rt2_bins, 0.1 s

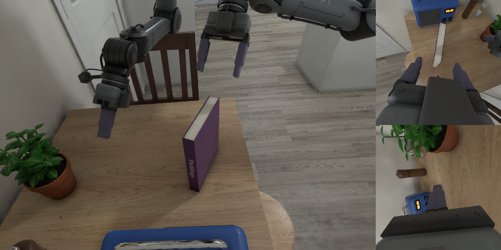R 431 -429 904, 63 -29 -72, -76 -3 -65, 0. L 354 -127 1022, 58 -28 -76, -43 -90 0, 80. Camera 815 -181 1285, -72 -5 -69, 1 100 -8

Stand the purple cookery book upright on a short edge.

0 128 128 128 128 128 128 255 126 129 130 128 128 128 37
